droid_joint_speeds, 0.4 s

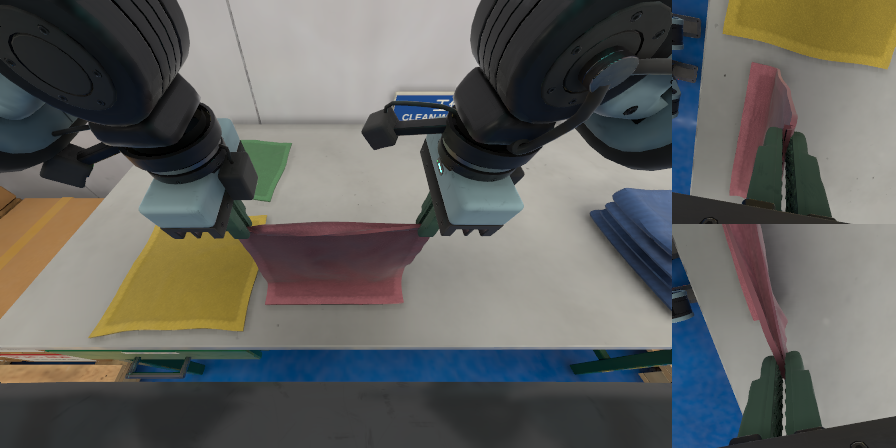R joints 136 36 -81 126 -76 97 2, 388 -121 1026, 13 0 -99, 99 -1 13, 5. L joints 138 38 -83 127 105 -95 1, 385 126 1025, 13 0 -99, 99 1 13, 5. Torso joints 370. Base. Head 0 52. Camera 202 0 1265, 61 0 -79, 0 -100 0

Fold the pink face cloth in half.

[-0.18, -0.03, -0.12, -0.24, -0.19, -0.04, -0.24, 1.00, -0.18, -0.03, -0.12, -0.24, -0.20, 0.05, -0.23, 0.97, 0.000, 0.000, 0.000, 0.000, 0.00, 0.00]
